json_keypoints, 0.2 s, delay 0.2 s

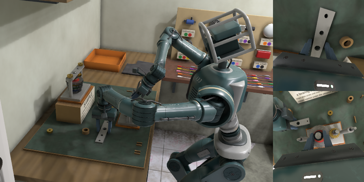R 434 74 138, 56 7 -83, 13 -99 0, 29. L 523 226 27, 0 1 -100, 99 13 1, 45. Base. Camera 134 1255 825, 20 -86 -46, -96 -27 8
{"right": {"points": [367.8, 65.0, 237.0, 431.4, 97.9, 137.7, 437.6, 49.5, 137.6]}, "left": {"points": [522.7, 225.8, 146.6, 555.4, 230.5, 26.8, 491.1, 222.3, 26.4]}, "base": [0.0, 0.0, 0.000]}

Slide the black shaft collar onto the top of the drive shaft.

{"right": {"points": [367.8, 65.0, 237.0, 430.4, 105.3, 137.6, 438.5, 42.0, 137.6]}, "left": {"points": [522.5, 225.7, 146.6, 535.5, 227.9, 26.7, 510.9, 224.8, 26.5]}}
